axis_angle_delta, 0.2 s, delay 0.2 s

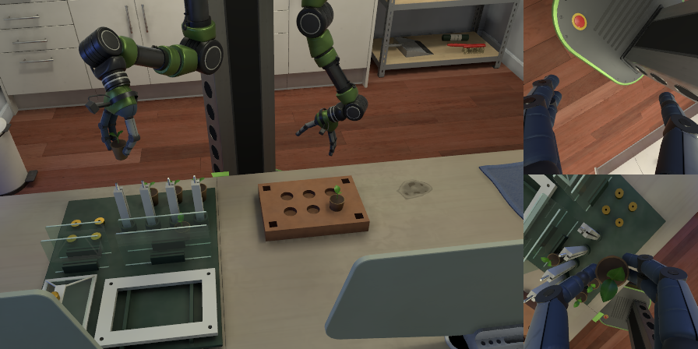R 280 -549 968, 9 -25 -96, -93 -36 1, 29, tips 0 -23 145, 12 23 146, -12 23 146. L 78 217 561, -28 -19 -94, -77 -53 34, 126, tips 0 75 145, 12 -74 147, -12 -74 147. Base. Camera 1281 -737 1640, -67 39 -63, 53 85 -3

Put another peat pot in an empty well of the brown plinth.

right position: 7.1 9.3 -1.8; rotation: 0.03 0.00 1.00 18.4; gripper: 1.4; thumb: 0.0 0.7 -0.2; index: 0.0 -0.7 -0.2; middle: 0.0 -0.6 -0.1
left position: 0.0 0.0 0.0
base: 0.0 0.0 0.0
